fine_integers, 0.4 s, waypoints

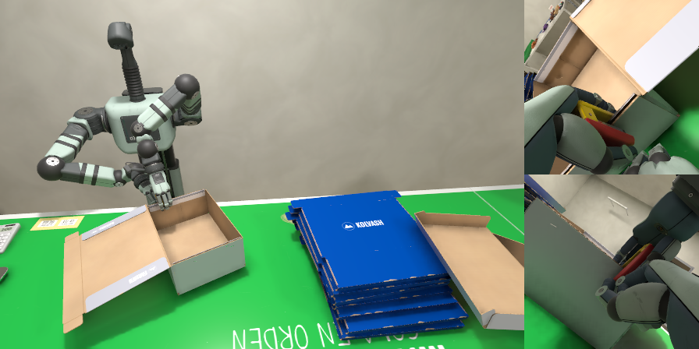R 476 85 70, 50 41 -76, 75 24 62, 0, tips 29 55 86, 17 35 54, 5 34 54, -8 32 49. L 514 90 103, -5 0 -100, -94 -33 5, 33, tips 12 -17 104, 18 -63 105, 4 -63 105, -10 -57 102. Base. Camera 1448 274 766, -83 16 -53, 20 98 -1
47605,8549,7050,15430,23059,9786,0,2935,5489,8559,1734,3510,5378,455,3359,5350,-803,3180,4946,51389,8959,10272,25410,-18025,-691,3321,1220,-1721,10426,1814,-6260,10500,373,-6344,10470,-1027,-5737,10191,0,0,0

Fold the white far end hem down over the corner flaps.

48654,8812,6901,15447,23063,9781,0,2881,5509,8544,1720,3547,5407,504,3349,5332,-806,3181,4937,51470,8970,10006,25491,-18038,-631,1785,1770,-5721,8622,1651,-3904,9731,383,-5158,10081,-1027,-5837,10191,-2,0,-3
